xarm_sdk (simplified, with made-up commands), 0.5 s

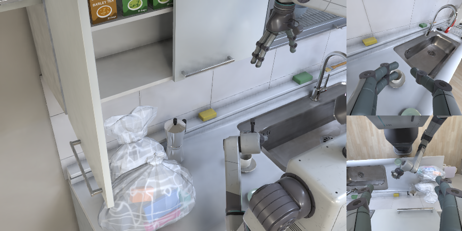R 340 13 777, 0 0 -100, 0 100 0, 126, tips 0 -75 146, 12 74 147, -12 74 147. L 483 -106 269, 56 -61 -56, -68 -72 9, 24, tips 0 21 145, 12 -20 147, -12 -20 147. Camera -436 845 1440, 66 -40 -64, -51 -86 1
right.set_servo_cartesian([339.9, 13.4, 777.0, -180.0, -0.1, 180.0])
right.set_gripper_position(850)
right.move_thumb(0.0, -74.9, 145.6)
right.move_index(11.5, 73.6, 146.7)
right.move_middle(-11.5, 73.6, 146.7)
left.set_servo_cartesian([482.7, -105.7, 269.4, 170.4, -55.3, -35.5])
left.set_gripper_position(163)
left.move_thumb(0.0, 21.5, 145.4)
left.move_index(11.5, -19.7, 146.9)
left.move_middle(-11.5, -20.1, 146.8)

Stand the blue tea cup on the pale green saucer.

right.set_servo_cartesian([339.9, 14.0, 777.2, -180.0, -0.1, 180.0])
left.set_servo_cartesian([495.2, -13.1, 377.2, 177.0, -52.3, -43.8])
left.set_gripper_position(166)
left.move_thumb(0.0, 21.4, 145.5)
left.move_index(11.5, -19.1, 146.9)
left.move_middle(-11.5, -20.8, 146.7)
